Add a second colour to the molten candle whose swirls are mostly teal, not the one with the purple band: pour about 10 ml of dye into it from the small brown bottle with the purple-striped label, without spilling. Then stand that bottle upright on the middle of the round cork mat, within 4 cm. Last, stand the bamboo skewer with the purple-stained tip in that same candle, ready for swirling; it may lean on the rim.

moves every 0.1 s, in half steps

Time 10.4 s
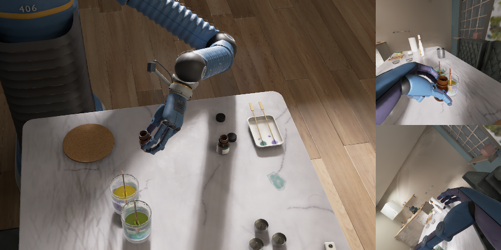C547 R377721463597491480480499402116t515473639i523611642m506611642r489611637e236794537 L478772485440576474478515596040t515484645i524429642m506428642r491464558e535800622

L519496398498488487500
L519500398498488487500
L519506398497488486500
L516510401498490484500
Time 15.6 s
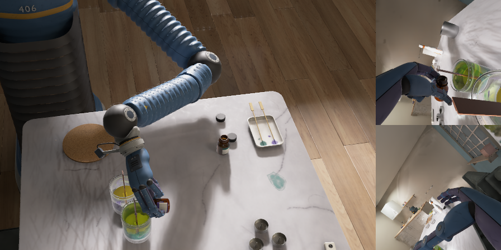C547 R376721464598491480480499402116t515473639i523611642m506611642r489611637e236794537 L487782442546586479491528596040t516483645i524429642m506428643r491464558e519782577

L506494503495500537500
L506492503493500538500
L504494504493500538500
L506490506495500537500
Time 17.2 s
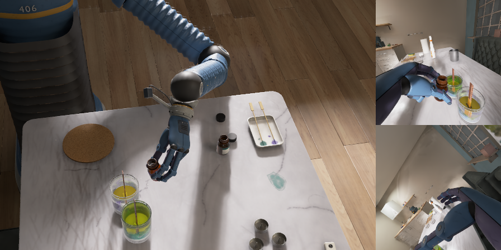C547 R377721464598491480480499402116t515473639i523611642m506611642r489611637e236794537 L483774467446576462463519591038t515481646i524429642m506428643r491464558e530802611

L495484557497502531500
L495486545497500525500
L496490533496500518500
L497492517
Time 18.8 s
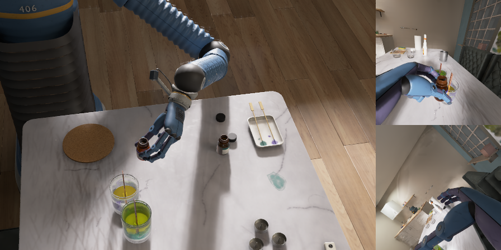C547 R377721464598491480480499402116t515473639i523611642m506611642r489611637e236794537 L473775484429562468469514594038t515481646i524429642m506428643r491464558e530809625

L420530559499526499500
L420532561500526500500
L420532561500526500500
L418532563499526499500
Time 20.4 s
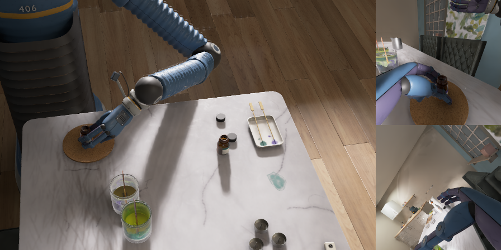C547 R377721464598491480480499402116t515473639i523611642m506611642r489611637e236794537 L429802518423564503516515597040t515482646i524428643m506427643r491464558e524822640

L499498501
Lt500501500i500499500m500499500
Lt500503500i499497500m500497500
Lt500510499i499493499m500494499r500502503
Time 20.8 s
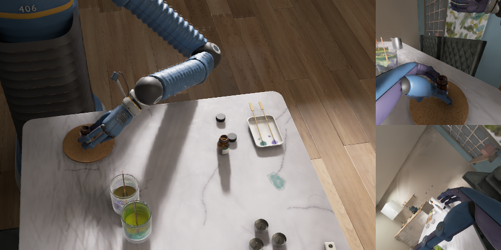C547 R377721464598491480480499402116t515473639i523611642m506611642r489611637e236794537 L429802518423564503516515598044t516484646i524426643m506425643r491464558e524823640

Lt499511498i500495499m500496499r500503507
Li500498500m500499500r500504508
Li500501500m500501500r500501507
Li500501500r500501505
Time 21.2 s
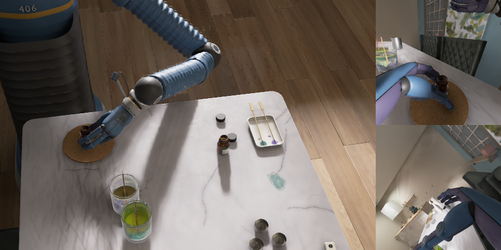C547 R377721464598491480480499402116t515473639i523611642m506611642r489611637e236794537 L429802518423564503516515598058t515495644i523421642m506422642r491468567e524823640

L507488501
L513476501
L521458501r500500501
L527444501
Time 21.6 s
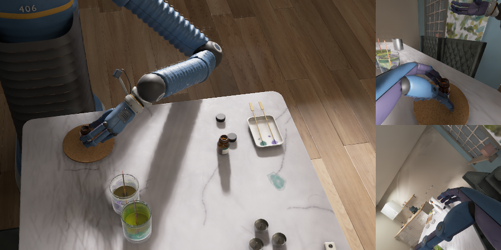C547 R377721464598491480480499402116t515473639i523611642m506611642r489611637e236794537 L431799518423564503516515598058t515495644i523422642m506422642r491469570e526820639

L531430500
L528424500
L520434500
L514448500
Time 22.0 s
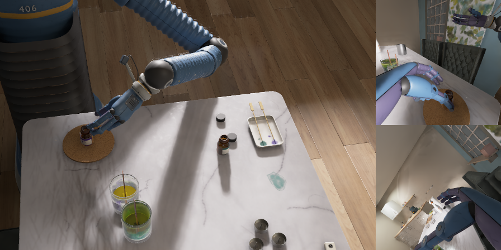C547 R377721464598491480480499402116t515473639i523611642m506611642r489611637e236794537 L438784518423564503516515598058t515495644i523422642m506422642r491469570e530813636

L507470501
hold
hold
L499496501
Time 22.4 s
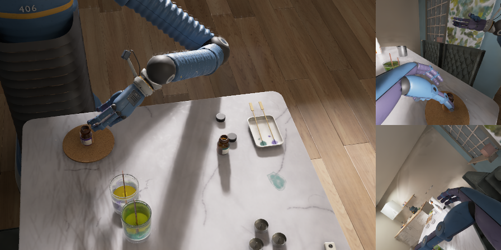C547 R377721464598491480480499402116t515473639i523611642m506611642r489611637e236794537 L439780518423564503516515598058t515495644i523422642m506422642r491469570e531812635

hold
Lt500504500i499495501m500506498
Lt500513499i497485502m499524486
Lt500522498i494475501m499537464
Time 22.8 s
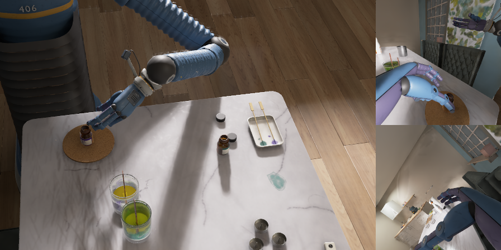C547 R377721464598491480480499402116t515473639i523611642m506611642r489611637e236794537 L439780518423564503516515598062t515500644i522415643m506433637r491469570e531812635

Lt500525496i493475499m500533450
Lt500519495i495484498m501517463
hold
Lm501501492
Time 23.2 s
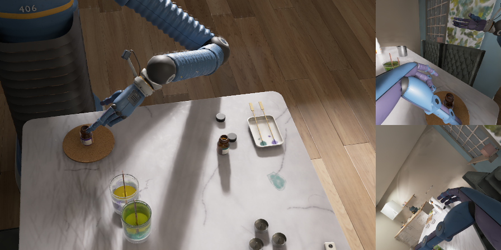C547 R377721464598491480480499402116t515473639i523611642m506611642r489611637e236794537 L439780518423564503516515598082t515525639i515390642m506466588r491469570e531812635

Lm501500493
Lt500494502i500501500
L511498503501494499500t500490502i500505500
L530500504503488497500t500488502i500508500
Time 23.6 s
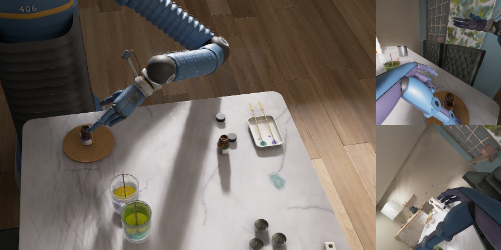C547 R377721464598491480480499402116t515473639i523611642m506611642r489611637e236794537 L439780518423564503516515598080t515523640i515390642m507466580r491469570e532811636

L552502507506482497500t500491503i500509500
L571504508507474496500t500490500i500510500
L584504509507468496500t500490500i500510500
L592504509508466494500t500490500i500510500
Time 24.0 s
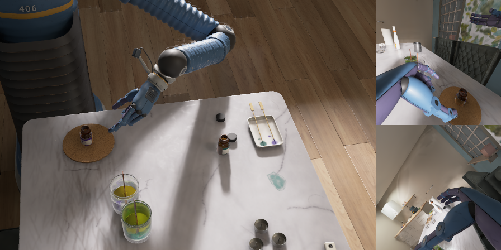C547 R377721464598491480480499402116t515473639i523611642m506611642r489611637e236794537 L454782519425566492497510600056t515506642i515405642m507466580r491469570e537805648

L596506511510464493500i500510500e526460568
L596506513510464493500i500510500
L596504516510464496500t501496498i500510500
L595502518510464496500t501495499i500510500
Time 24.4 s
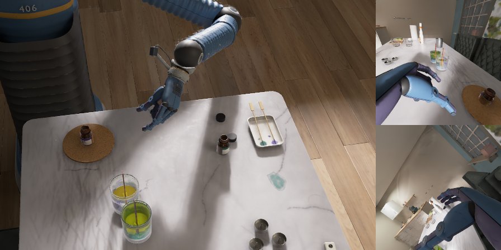C547 R377721464598491480480499402116t515473639i523611642m506611642r489611637e236794537 L475784520432569478472503596045t515502643i515418642m507466580r491469570e543796663

L593504519510464493500t500495500i500511500
L591504522510464493500t500493501i500511500e503482545
L589502526511464494500t500490501i500511500e497494540
L588502528511464494500t499489501i500510500
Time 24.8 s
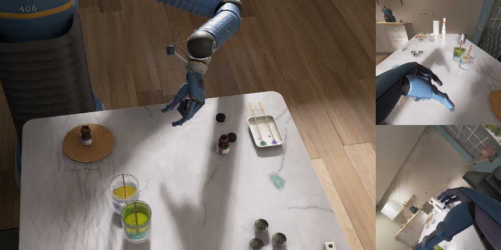C547 R377721464598491480480499402116t515473639i523611642m506611642r489611637e236794537 L493785523440573467451498587033t516496644i515431642m507465580r491469570e544792674

L585502528510464493500t499489501i500505500
L582502530510464493500t499488501i500505500
L579500533511464494500t499489500i500503500
L575500535511464494500t499501500
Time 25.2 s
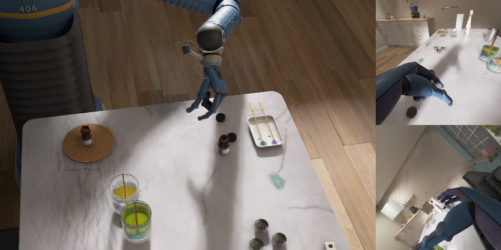C547 R377721464598491480480499402116t515473639i523611642m506611642r489611637e236794537 L515787530454578458427494568016t517483645i515440642m507464580r491469570e542793681

L571502536510464493500t498498500i500505499m500502498r500499498
L570502538510464493500i499500500m500502501r501500500
L567502541511464494500t498495500i500499500r500500501
L564502541511464494500e500490514
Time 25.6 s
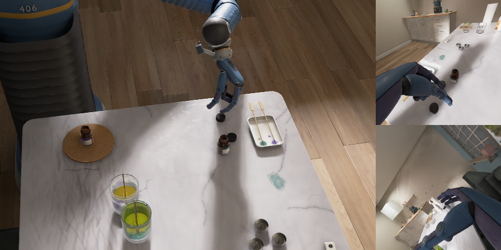C547 R377721464598491480480499402116t515473639i523611642m506611642r489611637e236794537 L531788537469583454412493546016t516484645i515441642m506464580r492469570e540794685

L560502542511464494500
L557502545511464494500t499496500
L554502545511464494500
L554502545513464493500
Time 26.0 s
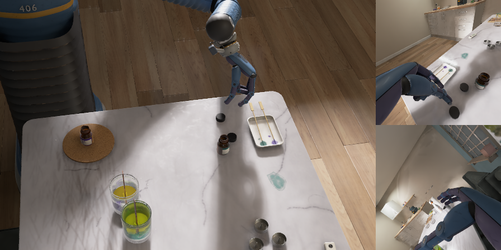C547 R377721464598491480480499402116t515473639i523611642m506611642r489611637e236794537 L545789546484587454403494521015t517482645i515441642m506464580r491468571e539794688

L555502543513462493500t498496500
L557502542511462494500e509480503
L555504538510466496500e508478500
L554508534510468496500e508480500
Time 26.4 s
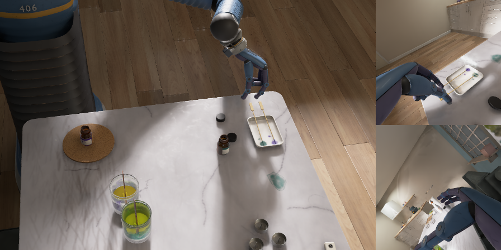C547 R377721464598491480480499402116t515473639i523611642m506611642r489611637e236794537 L557790554498591458400497498014t516481645i515441642m506464580r491468571e540791690

L544516527508474494500
L533520518507480496500
L518522510504488499500t499500500i500501500
L507520504t499497500i500504499m500502498r500500498
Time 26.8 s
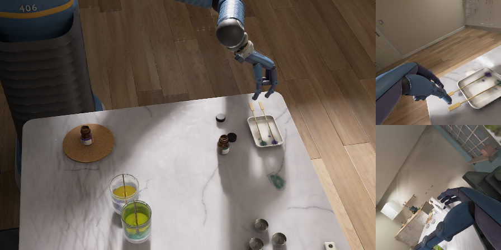C547 R377721464598491480480499402116t515473639i523611642m506611642r489611637e236794537 L566795559507593463402499480014t516481645i515441642m506464580r491468571e541790690

L500512503501498499500m500501496r500500496
L499502501
Lt498500500i499497501m500502502r500500502
Lt498497500
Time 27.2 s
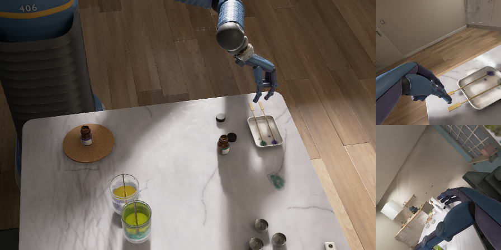C547 R377721464598491480480499402116t515473639i523611642m506611642r489611637e236794537 L567797559508593464402500479011t517480645i515444641m506464578r491468567e540790690

Lt498497499
Li500499500
Lt499500500
Lt499498500
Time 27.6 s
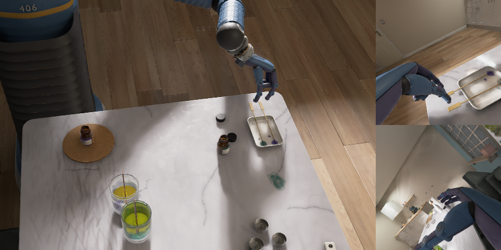C547 R377721464598491480480499402116t515473639i523611642m506611642r489611637e236794537 L567798559508593464402500479011t516479644i515441642m506465580r491468570e540790690

L497494500t499497500
hold
hold
hold
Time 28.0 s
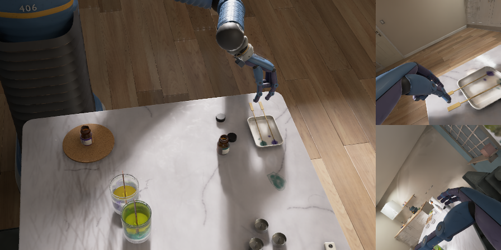C547 R377721464598491480480499402116t515473639i523611642m506611642r489611637e236794537 L567797559508593464402500479010t516478645i515440642m506465580r491468571e541790690

L499502499m500501501
L499508496t499499499
L497516492
L499520490t499499499
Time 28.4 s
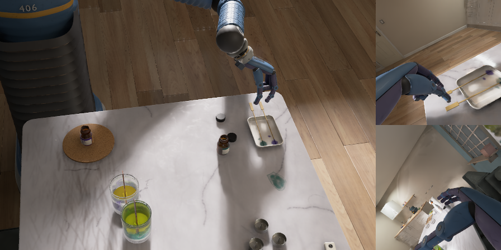C547 R377721464598491480480499402116t515473639i523611642m506611642r489611637e236794537 L567800558508593464402500479009t516476644i515440642m506465580r491468571e541790689

L500518492497500500500e501498499
L499514493
L499508496m500500501
L499502499
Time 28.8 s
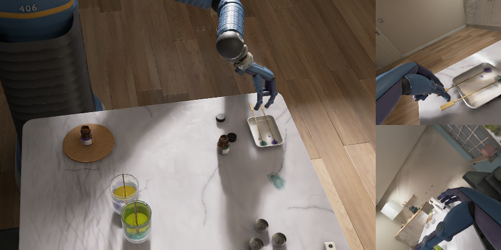C547 R377721464598491480480499402116t515473639i523611642m506611642r489611637e236794537 L567804556508593463402500479007t517475644i515440642m506465580r491468571e541791689

hold
Lm500501501
Lt499497499i500504500
Lt499495499i500506500
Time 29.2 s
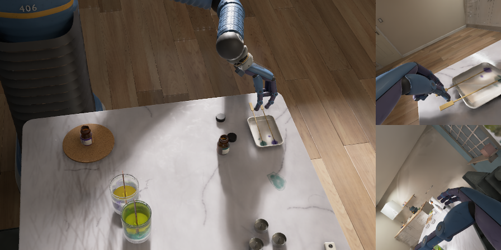C547 R377721464598491480480499402116t515473639i523611642m506611642r489611637e236794537 L567804556508593463402500479006t517474644i515441643m506465581r491468571e541791689

Lt499495498
Lt499495498i500506499
Lt499500499i500502499
Lt498499499i501507497m500500498r500500498
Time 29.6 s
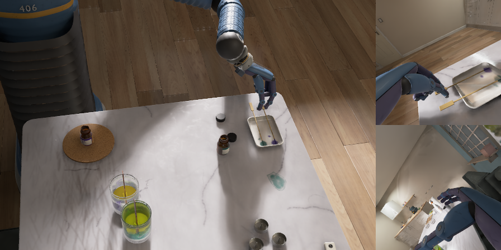C547 R377721464598491480480499402116t515473639i523611642m506611642r489611637e236794537 L567804556508593463402500479000t517466644i515444643m506465581r491468571e541791689

Lm500500497r500500496
Lt498498499i500507498m500500496
Lt498498500m501500496r500499497
hold
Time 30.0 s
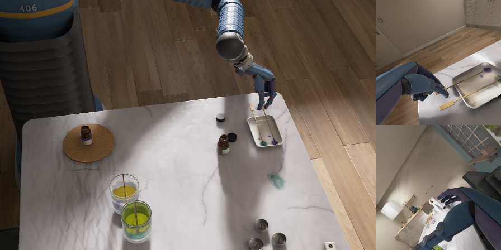C547 R377721464598491480480499402116t515473639i523611642m506611642r489611637e236794537 L567804556508593463402500479000t517466644i515445643m506465579r491468566e541791689

Lm500500496r500499498
L499494501
L499484501
L499472501
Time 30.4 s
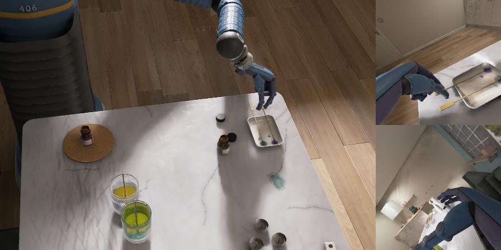C547 R377721464598491480480499402116t515473639i523611642m506611642r489611637e236794537 L567804556508593463402500479000t516468644i515446642m506465578r491467564e541790689

L499458501t499496500m500500496r500500499
L496444501
L496440501e515472487
L499448501
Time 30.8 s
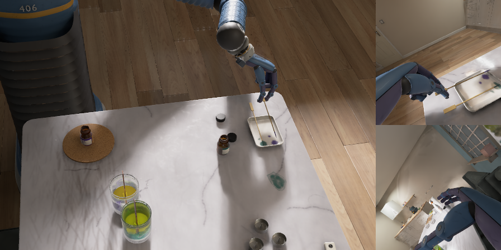C547 R377721464598491480480499402116t515473639i523611642m506611642r489611637e236794537 L567794556508592463402500479000t516468644i515446642m506465577r491467564e543787687

L499462501
L499480501
hold
hold
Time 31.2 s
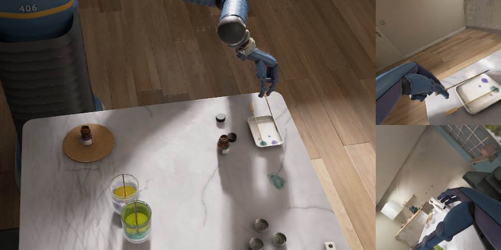C547 R377721464598491480480499402116t515473639i523611642m506611642r489611637e236794537 L567789556508593463402500479000t516468644i515446642m506465577r491467563e544785686

hold
L487488487503506497500
L477478469506512494500
L466466449508520491500
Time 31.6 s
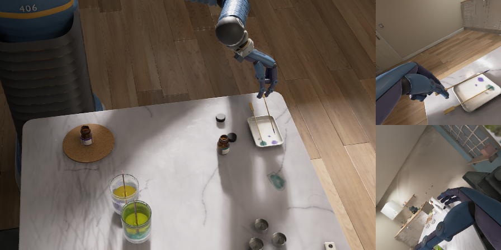C547 R377721464598491480480499402116t515473639i523611642m506611642r489611637e236794537 L565788553508593464401502483000t516468644i515446642m506465577r491467563e546781684

L457460438511524491500e542386460
L460462444510524493500e536376460
L469468455507520493500e527386470
L473474462506516494500
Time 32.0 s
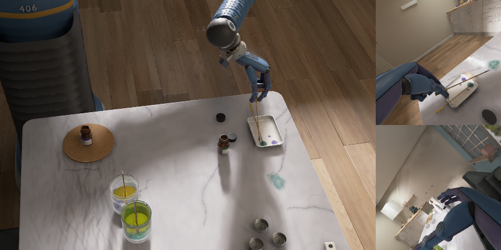C547 R377721463598491480480499402116t515473639i523611642m506611642r489611637e236794537 L557781541509595470400509499000t516468644i515446642m506465577r491467563e553757676

L474476463506516494500
L471470461507516493500e507318465
L466470455507518493500e497324452
L461468448508522494500e488352438
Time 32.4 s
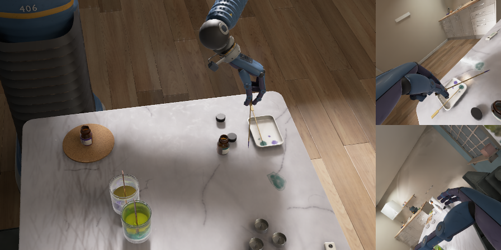C547 R377721464598491480480499402116t515473639i523611642m506611642r489611637e236794537 L552777532510596474402514512000t516468644i515446642m506465577r491467563e555724669

L459468439510524493500e481368428
L450462428513528490500e474376412
L443458418513532487500e470396403
L440458416513534487500e465408404
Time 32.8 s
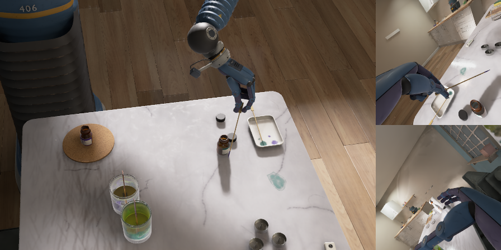C547 R377721463597491480480499402116t515473639i523611642m506611642r489611637e236794537 L542770517513597481407519533000t516468644i515446642m506465577r491467563e550698652

L441458417514534489500e460416404
L441460417515534487500e457426404
L443462416513534487500e454436407
L443464416513534487500e453444411
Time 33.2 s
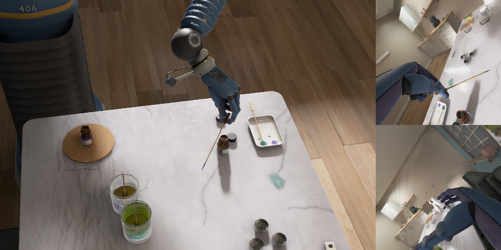C547 R377721464597491480480499402116t515473639i523611642m506611642r489611637e236794537 L530763499518598488420522557000t516468644i515446642m506465577r491467563e541681633

L441466417513534487500
L441466417513534487500
L441468417513534487500
L441470417513534487500
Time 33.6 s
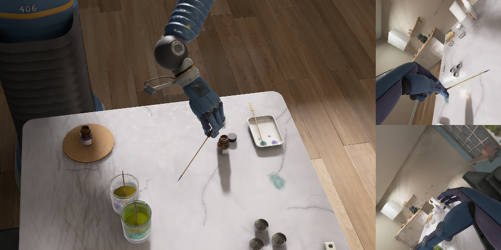C547 R377721463598491480480499402116t515473639i523611642m506611642r489611637e236794537 L520757483524597493437521574000t516468644i515446642m506465577r491467563e530672615

L441472417514532489500e458496417
L441474417514532489500e473520420
L446478421513532487500e484538422
L449478427511530489500e488546429
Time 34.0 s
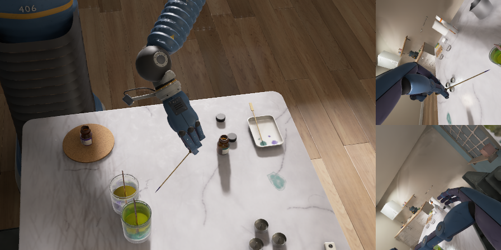C547 R377721463597491480480499402116t515473639i523611642m506611642r489611637e236794537 L506752463533594497461516591000t516468644i515446642m506465577r491467563e523673599

L457482441508526491500e487540439
L469488455507520493500e481524451
L479486473504512496500
L490490490
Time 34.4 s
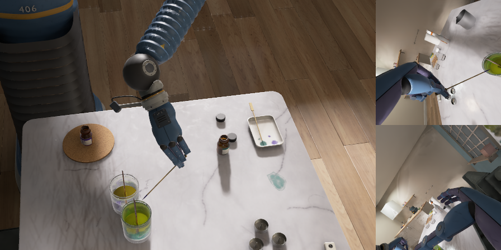C547 R377721463598491480480499402116t515473639i523611642m506611642r489611637e236794537 L500750453538593498475512596000t516468644i515446642m506465577r491467563e520677590

L497496500499502499500
hold
hold
L496504501
